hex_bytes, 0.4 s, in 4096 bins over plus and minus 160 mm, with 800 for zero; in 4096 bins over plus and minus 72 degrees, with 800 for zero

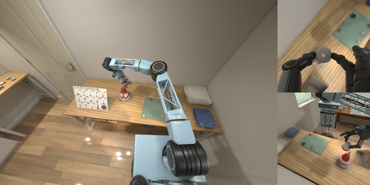R -156 728 774, 43 88 20, 45 -2 -89, 45, tips 0 -36 176, 30 98 175, 0 32 178, -30 95 177. Camera 1090, 0 78 63, 100 0 0

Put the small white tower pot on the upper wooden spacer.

7707757BD800800800CCD800800800800800800800800800800800800
